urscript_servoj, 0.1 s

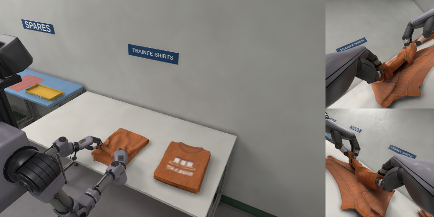R joints 8 -3 84 76 -34 -80, 602 -79 854, 62 42 -66, 54 37 75, 0, tips 15 45 121, 22 60 126, 5 60 126, -11 53 122, -30 54 109. L joints 10 -2 82 76 -35 -79, 612 84 855, 62 -42 -66, -55 37 -75, 0, tips 15 -46 121, 22 -60 125, 5 -58 125, -11 -53 122, -30 -55 109. Torso joints 496. Base. Camera -249 -806 1900, 76 38 -53, 46 -89 2
servoj([0.1459, -0.0559, 1.4658, 1.3195, -0.6016, -1.3905]) # right
rq_move(255) # right
set_thumb([0.015, 0.045, 0.121]) # right
set_index([0.022, 0.060, 0.126]) # right
set_middle([0.005, 0.060, 0.126]) # right
set_ring([-0.011, 0.053, 0.122]) # right
set_little([-0.030, 0.054, 0.109]) # right
servoj([0.1784, -0.0414, 1.4312, 1.3346, -0.6045, -1.3832]) # left
rq_move(255) # left
set_thumb([0.015, -0.046, 0.121]) # left
set_index([0.022, -0.060, 0.125]) # left
set_middle([0.005, -0.058, 0.125]) # left
set_ring([-0.011, -0.053, 0.122]) # left
set_little([-0.030, -0.055, 0.109]) # left
set_torso([0.496])
set_base([0.000, 0.000, 0.0000])

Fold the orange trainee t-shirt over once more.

servoj([0.1432, -0.0542, 1.4799, 1.2792, -0.6261, -1.3487]) # right
set_thumb([0.019, 0.067, 0.110]) # right
set_index([0.021, 0.043, 0.119]) # right
set_middle([0.005, 0.050, 0.121]) # right
servoj([0.1761, -0.0413, 1.4379, 1.3053, -0.6253, -1.3674]) # left
set_thumb([0.019, -0.066, 0.110]) # left
set_index([0.021, -0.044, 0.119]) # left
set_middle([0.005, -0.051, 0.121]) # left
